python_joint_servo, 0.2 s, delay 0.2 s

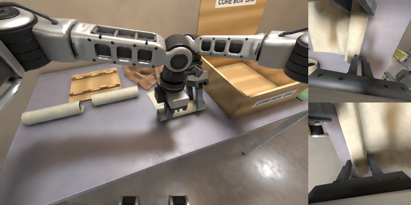R joints 91 20 -107 67 113 -104 -62, 435 -155 30, -52 -16 -84, 80 25 -55, 49. L joints 95 7 -98 96 94 -82 16, 373 -48 54, 0 0 -100, -96 -30 0, 12. Torso joints 376. Base. Head 0 49. Camera 118 0 396, 66 0 -75, 0 -100 0
right.servo_j([1.581, 0.357, -1.862, 1.176, 1.966, -1.821, -1.076])
right.gripper.move(0.049)
left.servo_j([1.654, 0.115, -1.714, 1.674, 1.639, -1.429, 0.279])
left.gripper.move(0.012)
torso.move(0.376)
base.move(0.000, 0.000, 0.000)
head.move(-0.002, 0.850)

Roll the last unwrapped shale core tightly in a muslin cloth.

right.servo_j([1.581, 0.353, -1.860, 1.165, 1.965, -1.824, -1.079])
right.gripper.move(0.055)
left.servo_j([1.651, 0.115, -1.715, 1.671, 1.640, -1.428, 0.276])
